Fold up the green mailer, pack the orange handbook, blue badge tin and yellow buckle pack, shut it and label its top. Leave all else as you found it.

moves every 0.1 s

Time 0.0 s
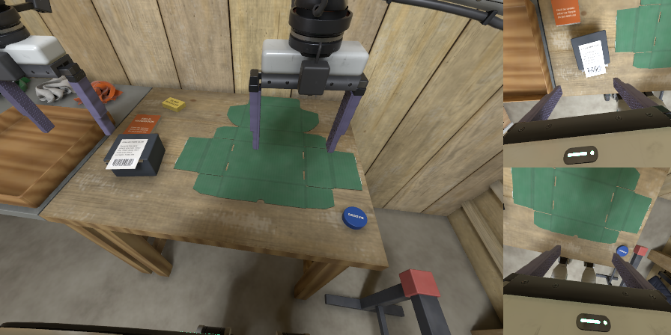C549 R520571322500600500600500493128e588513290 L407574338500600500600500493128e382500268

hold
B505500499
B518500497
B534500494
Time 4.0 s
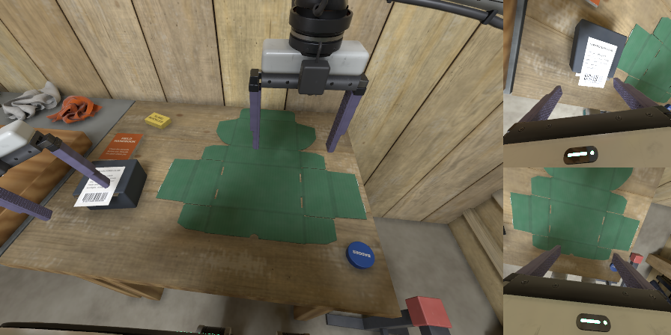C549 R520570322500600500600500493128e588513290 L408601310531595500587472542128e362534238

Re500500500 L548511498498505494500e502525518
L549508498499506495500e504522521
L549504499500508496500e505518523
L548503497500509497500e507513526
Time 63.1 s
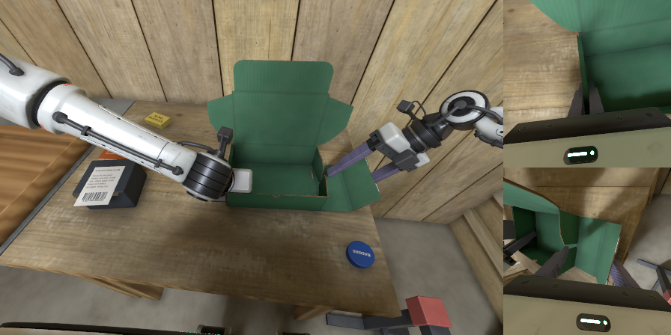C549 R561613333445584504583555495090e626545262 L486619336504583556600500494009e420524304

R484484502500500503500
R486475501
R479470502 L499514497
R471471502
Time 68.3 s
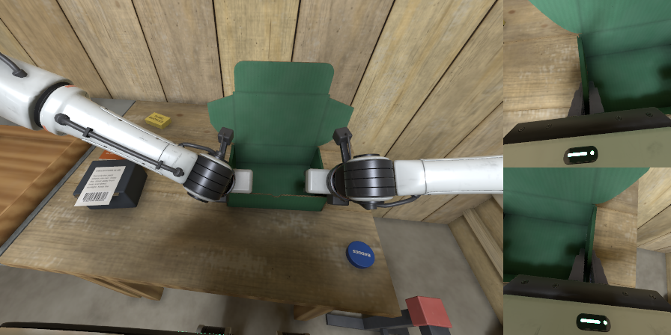C549 R546618333504583555600500493009e613540279 L486620337504582557600500494009e420525305

hold
hold
hold
hold
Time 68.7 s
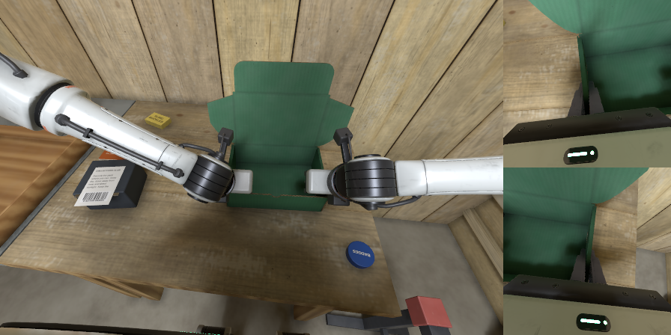C549 R546618333504583555600500493008e613540279 L486620337504582557600500494009e420525305

hold
hold
L498509496
L498505496496500501515
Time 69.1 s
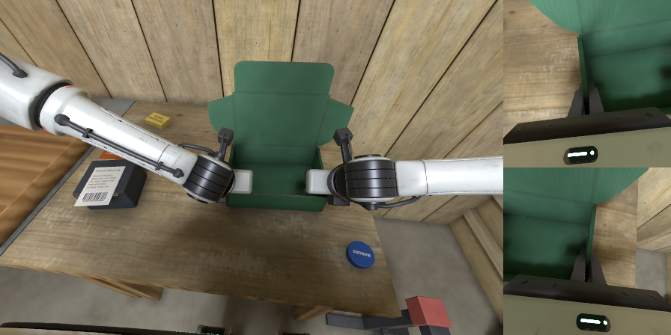C549 R546618333504583555600500493008e613540278 L486620337504582557600500494009e420525304

L498504496
hold
hold
hold
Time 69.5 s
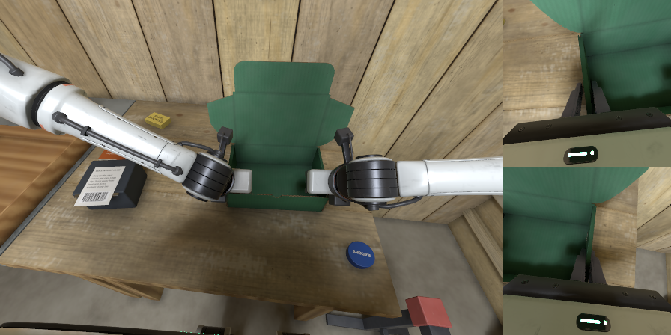C549 R546618333504583555600500494008e614540278 L486620336503583556600500494023e420524304

hold
L500501496498500500503
L499486487
L499468478e495477493
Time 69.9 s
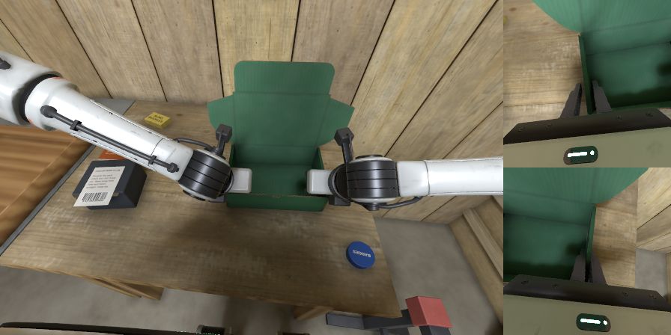C549 R546618332504583555600500494008e614540278 L485617334503584554600500494026e419522303

L499459473e495472491
L501460474e496473491
L513467486496500498500e499479493
L527475499492501495490e502488496
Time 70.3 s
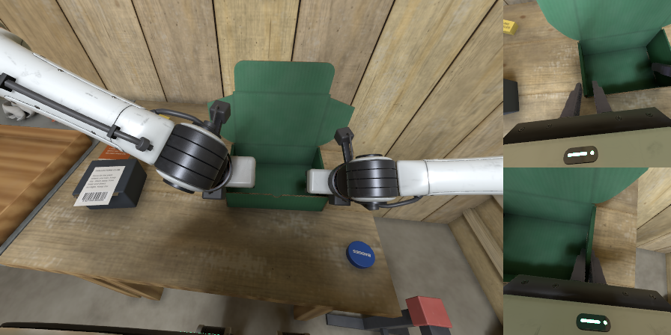C549 R546618333504583555600500494008e614540278 L487600324505585553600499494026e417511300

L538484511489502492500e506498501
L545490518488503491483e510506506
L547493521488503490500e515511508
L547494521488503490500e518514509
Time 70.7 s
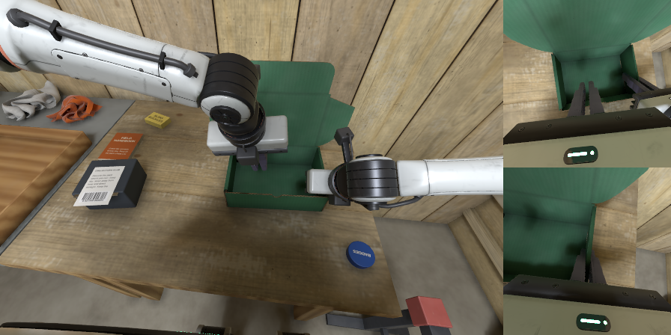C549 R546617333504583555600500494008e614540278 L508594331519592535598483492009e422512302

L547495520488503490500e522517510
L548498518488503490491
L550502515488503490500
L550505513488503490500
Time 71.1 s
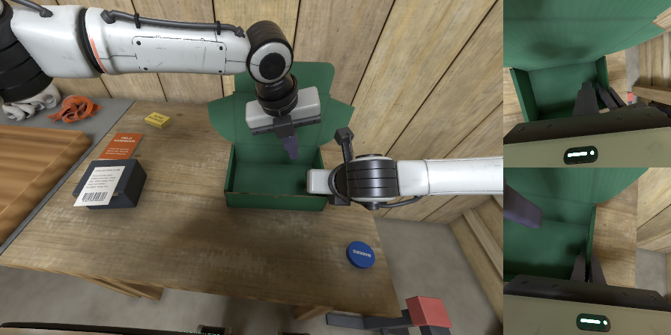C549 R546618333504583555600500494008e614540278 L530593338533593515594468492000e434521306

L551507512488503490500
L548509511489502490500
L534516507493502493500e528521499
L517522504497501496500
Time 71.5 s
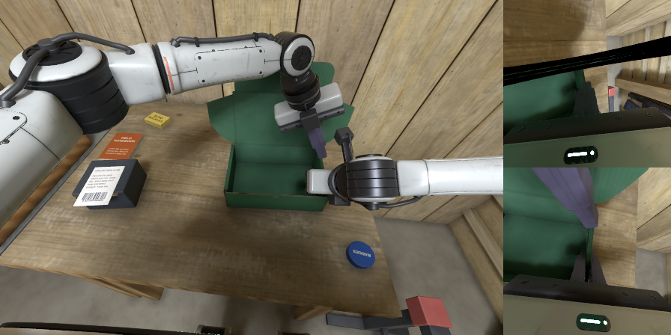C549 R546618332504583555600500494008e614540278 L547598342544590501590456494000e450533307

L506522502499500498500
L501519501
L499519501
L499524501
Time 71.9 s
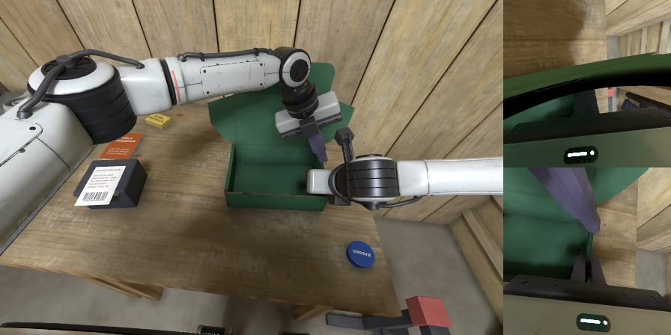C549 R547618333504583556600500494008e614540278 L548602343547588500588453494000e451537308

L498527501
L498529501
L498529501
hold
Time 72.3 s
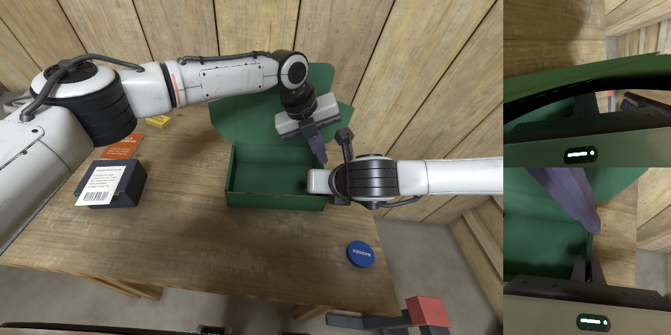C549 R547618333504583556600500494008e614540279 L549602343548588500587452495000e451538308

hold
R501506500498500500507
R501509500
R501513500
R501516500
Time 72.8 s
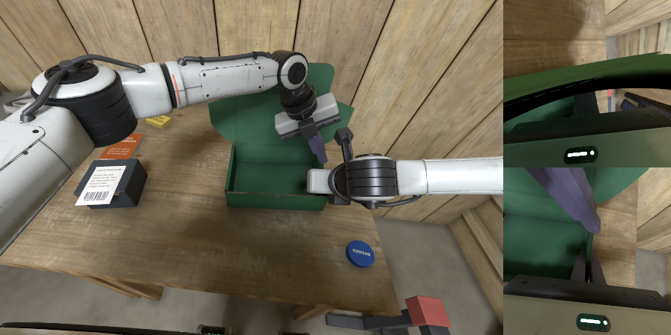C549 R547618334504583555600500494009e614541279 L549602343548588500587452495000e451538308

R501520500
R501521501499500500507
R501518501
hold
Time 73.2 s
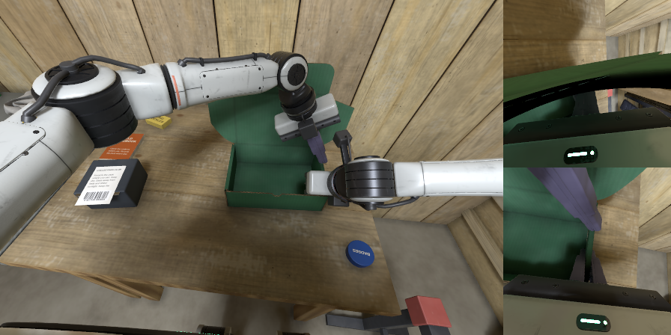C549 R547620334503584555600500494009e614542279 L549603343548588500587452495000e451539308

hold
hold
hold
hold
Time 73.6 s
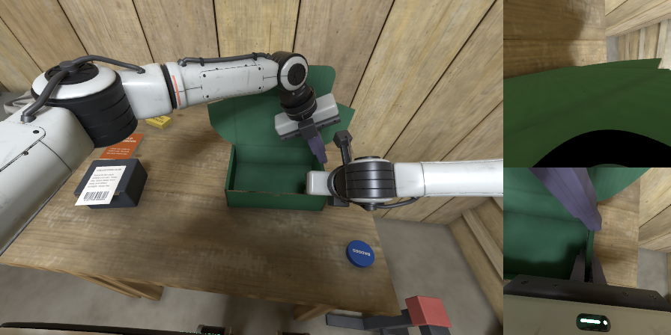C549 R547620334503583555600500494009e614542279 L549603343548588500587452495000e451539308

R501509501 L497520500
R501503501499500500517 L497514500
R501502501 L497513500
R501501502
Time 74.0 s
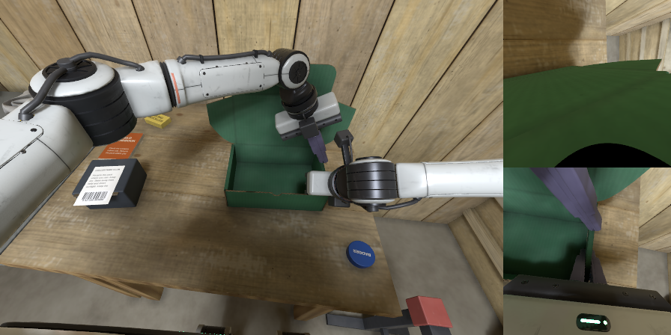C549 R546619333503583555600500494009e614541278 L549602342547588500588453495000e451538307

hold
L497513501
hold
R500499500
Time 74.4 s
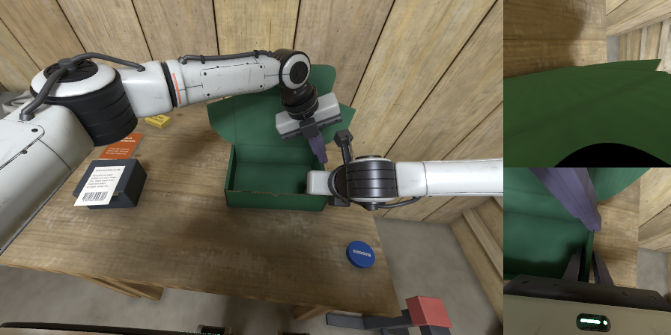C549 R547619333503584554600500494026e614541278 L549602342547588500588453495000e451538307

R500487492
R499474483
R500467478
R499467478
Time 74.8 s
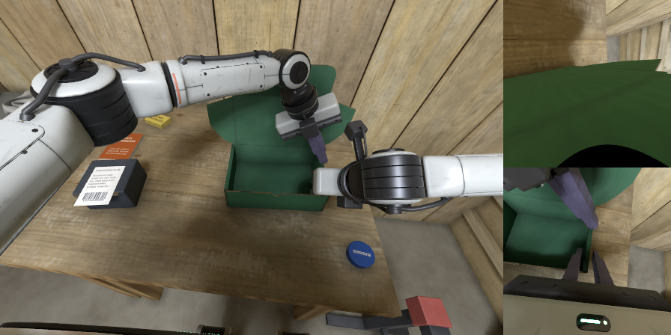C549 R546607325503584555600500494026e616537276 L549602342547588500588453495000e451538307

R499467479
R500468481499501500500
R502472490498507503500e500482497
R504476499496513506500
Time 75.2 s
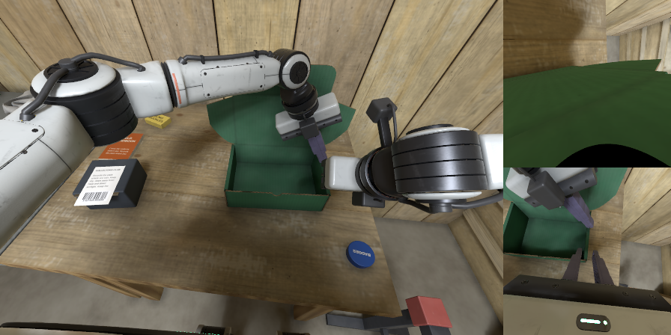C549 R546595318504584554599502490026e618529274 L549602342547588500588453495000e451538307

R505478503495515508500
R505478503495515509500
R505478504496516508500
R505479505496516508500
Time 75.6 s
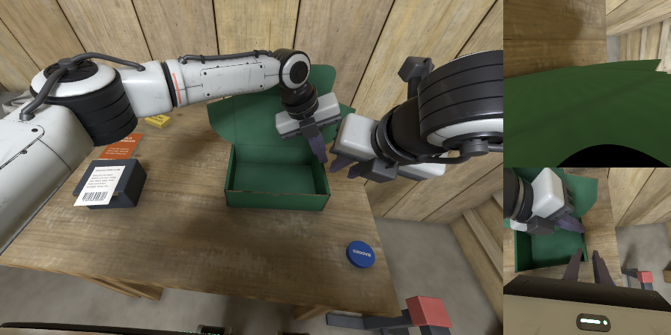C549 R548584319505589546592514464026e618524272 L549602342547588500588453495000e451538307

R504480506495515508500
R505481507495515508500
R504483509496515508500
R505484511496515508500
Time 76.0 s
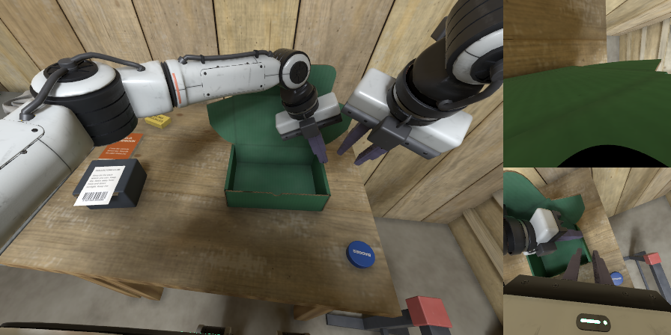C549 R550576321504592540581520445026e618522271 L549602342547588500588453495000e451538307

R505486512496516507500
R505487514496516506500
R505489516496516505500
R506490517496517505500e491492507
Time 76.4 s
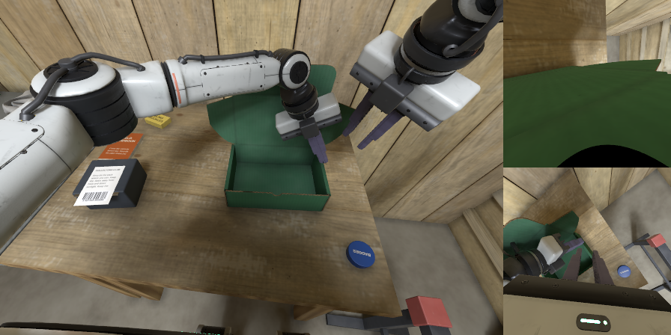C549 R552570327504594533563524426026e616520273 L549602342547588500588453495000e451538307

R506491519495517504500e490492508
R506493521495517504500e489494509
R505495522496517505500
R505495523497517505500
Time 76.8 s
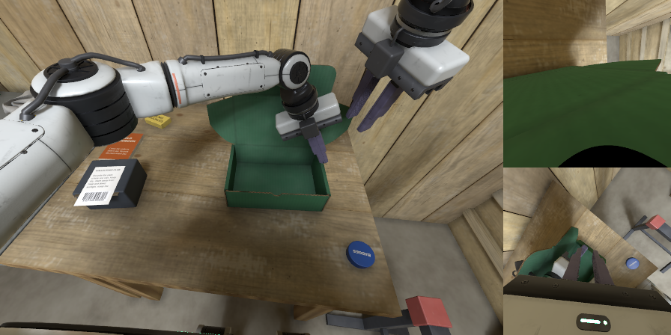C549 R554566336504597524537521410026e612517277 L549602342547588500588453495000e451538307

R505495523496516504500
R505495524496516504497 L497511501
R505496524496517504500 L497504501
R505496524496517505500 L497495501
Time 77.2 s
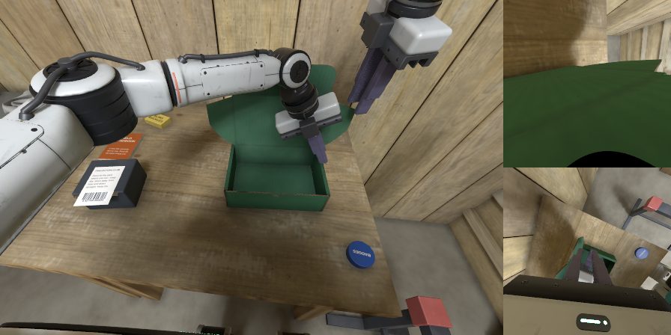C549 R556563346503599517512516402023e605516281 L548602342546589500589454495000e451537307

R504495523496516504500 L498483501
R504494520497515504500 L495475500501500501510
R502497513499510502500 L477482498501500502509e480483502
L458493498501500504517e464486502
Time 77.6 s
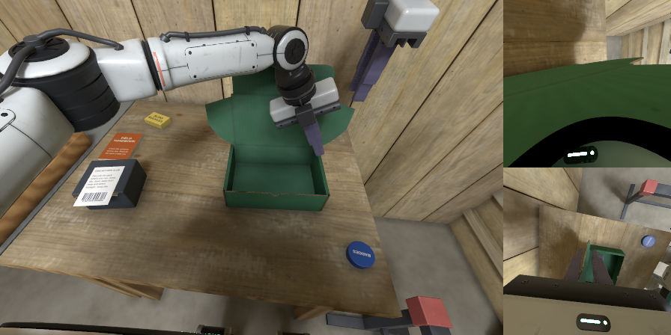C549 R558562353501599512493512401023e598515286 L541594342544590501590456494001e447532307

L448498498501499505500e457489500
L447500497501500505516e456491497
R501500500 L447500497502500505500
L447500497501500505514
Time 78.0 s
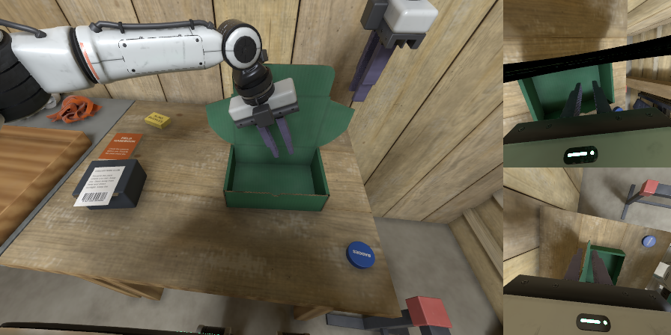C549 R558562353501599512493513401023e599515286 L518594341538593504593463494034e427528306

L447499497501500504500
L448499498501500505509e463493488
L448500499501500505500e465492486
L448501501501500505509
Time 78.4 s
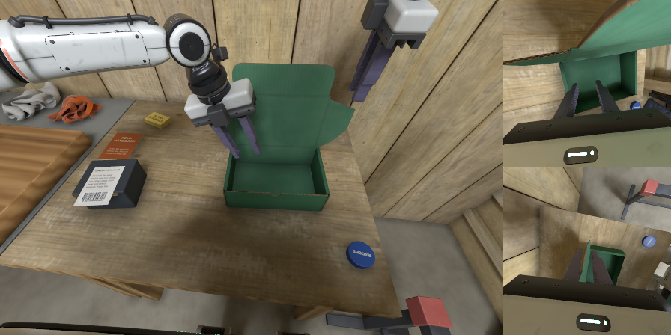C549 R558561353501599513493513401023e599515286 L495594340532595506595469493052e410525301

L447502504501500505500
L448503507501500505508
L449505511501500505500
L450507514501500505509e480502487
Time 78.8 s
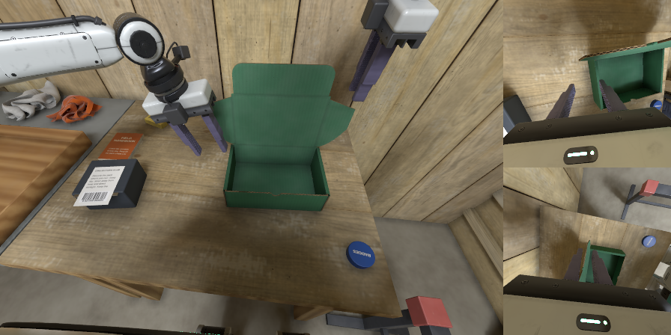C549 R558561353501599513493513401023e599515285 L473595344525596508597475493069e397527294

L450508517501499505500e483501488
L451508518502499505509e485503489
L452508518502500505500e487504490
L452508519501500505508e489504491
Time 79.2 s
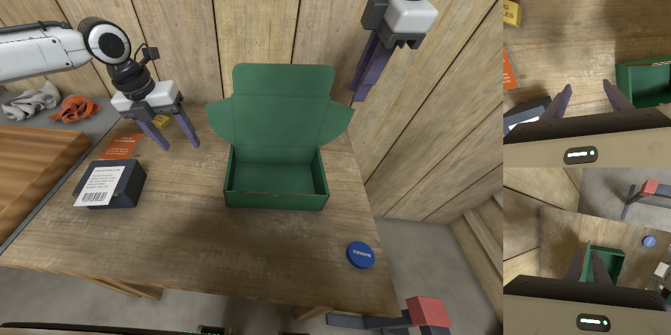C549 R558562353501599513493513401023e599515285 L451598352519598511598482493086e390528289

L451508519501499505500e491502492
L451508519502499505509
L451507519502500505500
L451508518502500505509
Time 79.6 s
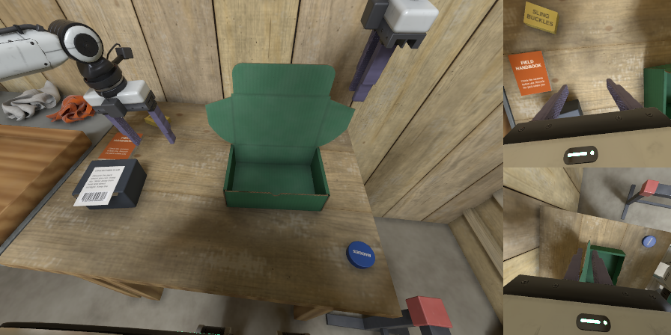C549 R558561353501599513493513401023e599515285 L430602360512598513599489493104e386530286

L452508518502500504500
L452508519502499504508e499501499
L451507519502499505500
L455506518502500505500
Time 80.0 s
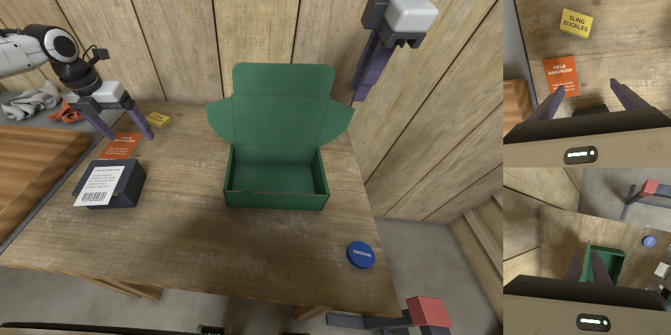C549 R558561353501599513493513401023e599515285 L409605368506599515600495493112e386531286

L472505510
L490502503
hold
hold
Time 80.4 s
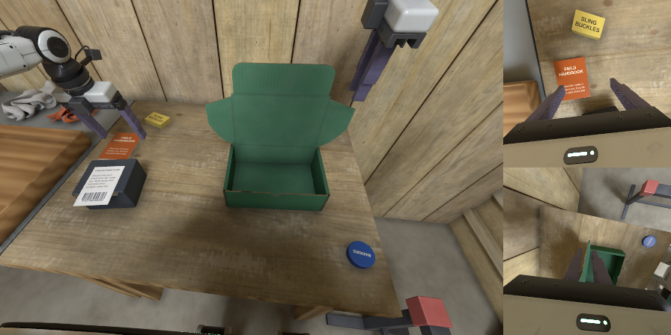C549 R558561353501599513493513401023e599515285 L404606370505599516600497493112e386532286

hold
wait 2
R501499499 L500499499
hold
L500499499
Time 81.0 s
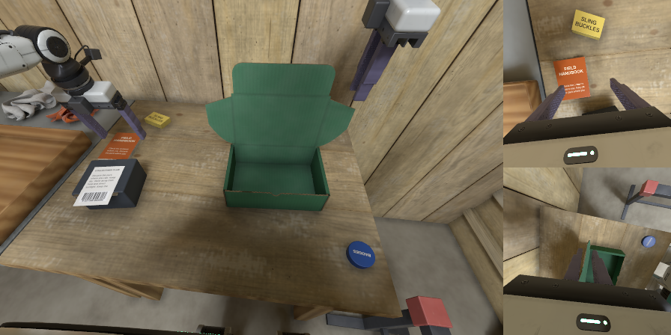C549 R558561353501599513493513401023e599515285 L404605370504599516600497493112e386532286

hold
hold
L480503508501500502509
L462506514501499504500
L471505511
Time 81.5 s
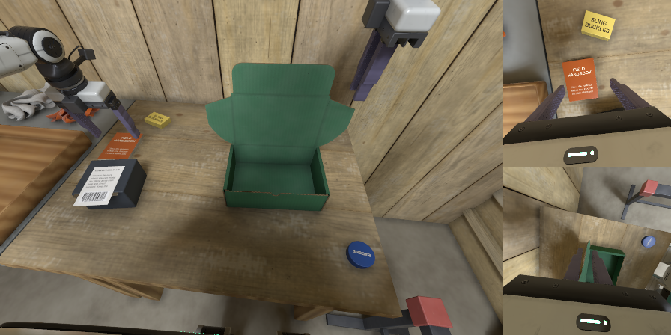C549 R558561353501599513493513401023e599515285 L396606373501599517600500494112e387533287

L491502504
R500500500
hold
hold
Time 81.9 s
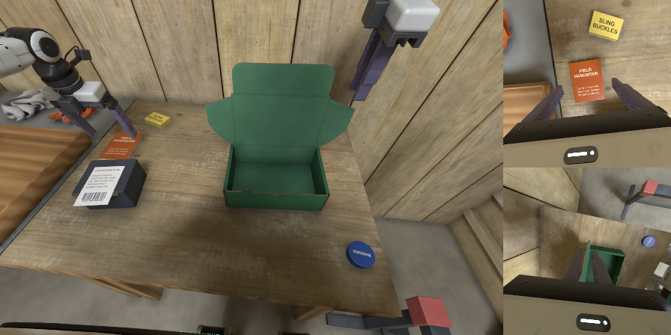C549 R558561353501599513493513401023e599515285 L394607374501599517600500494121e388534288

hold
hold
L500520500
L501538500
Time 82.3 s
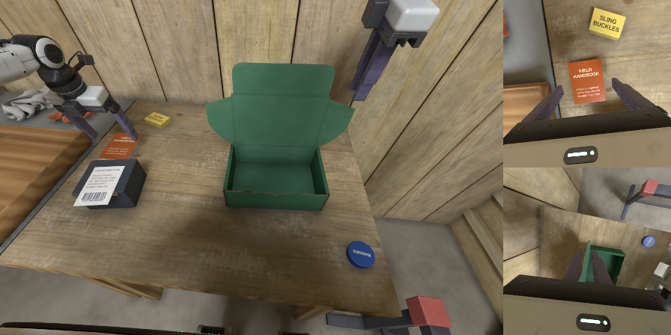C549 R558561353501599513493513401023e599515286 L393613374501599517600500494121e388535288

L501536500e503512503
L500520501
L500508500
L500503500
